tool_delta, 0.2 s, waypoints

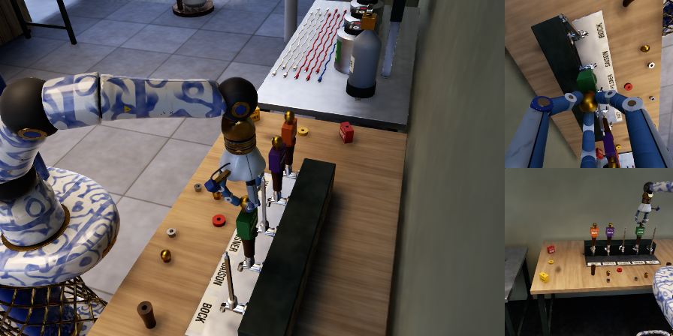R -39 627 615, 1 100 0, -41 0 91, 22, tips 0 -19 145, 16 9 145, -18 10 145. Base. Camera 941, -3 66 75, 100 4 0

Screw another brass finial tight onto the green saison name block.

R500500502500500500485t500508497i491494496m510494496 B500500500
